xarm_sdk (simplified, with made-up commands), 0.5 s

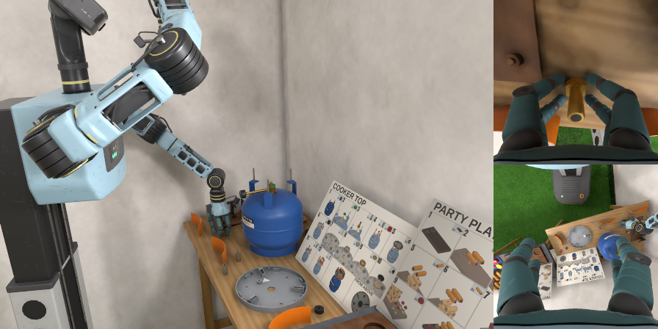R 282 48 1338, 0 0 -100, 0 100 0, 112, tips 19 -66 131, 19 66 131, -19 66 131, -19 -66 131. L 354 467 717, 0 -1 -100, 38 -92 0, 29, tips 19 23 131, 19 -23 131, -19 -23 131, -19 23 131. Base. Camera 371 -1014 1466, 7 95 -31, 99 -9 -5
right.set_servo_cartesian([281.6, 48.2, 1337.8, -179.9, -0.1, -180.0])
right.set_gripper_position(850)
right.move_thumb(18.6, -65.8, 131.2)
right.move_index(18.6, 65.7, 131.2)
right.move_middle(-18.6, 65.7, 131.2)
right.move_ring(-18.6, -65.7, 131.2)
left.set_servo_cartesian([354.3, 466.9, 716.9, 179.7, 0.4, 22.6])
left.set_gripper_position(224)
left.move_thumb(18.6, 22.7, 130.9)
left.move_index(18.6, -22.9, 131.0)
left.move_middle(-18.6, -22.7, 131.2)
left.move_ring(-18.6, 22.9, 131.4)
base.move(0.0, 0.0, 0.0)

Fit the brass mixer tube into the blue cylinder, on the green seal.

right.set_servo_cartesian([281.5, 48.2, 1337.8, -179.9, -0.1, -180.0])
left.set_servo_cartesian([354.3, 466.8, 716.8, 179.8, 0.3, 22.5])
left.set_gripper_position(117)
left.move_thumb(18.6, 14.3, 131.0)
left.move_index(18.6, -15.1, 131.0)
left.move_middle(-18.6, -14.8, 131.2)
left.move_ring(-18.6, 13.5, 131.4)
base.move(0.1, 0.1, 0.0)
